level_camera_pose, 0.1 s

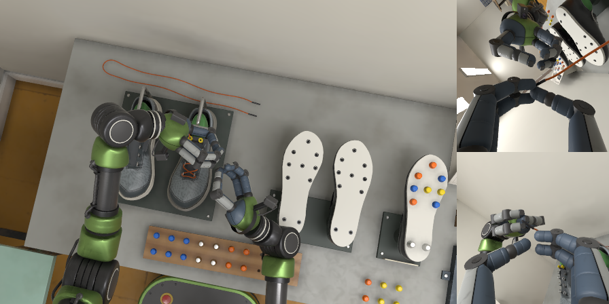R -35 1113 115, -46 -20 87, 48 77 43, 5, tips 0 -12 130, 12 11 131, -12 10 131. L -30 1082 137, 88 18 -44, 19 70 68, 0, tips 0 5 129, 12 -5 131, -12 -3 130. Base. Camera 1452, -1 99 13, 100 1 0
R491778279454480587548577543005t500500500i500500500m500500500 L493770284588518456519570568000t500500500i500500500m500500500 B500500500

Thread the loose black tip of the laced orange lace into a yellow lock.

R491778280447479582547574549005m500499500 Lt500499499i500502498m500503499
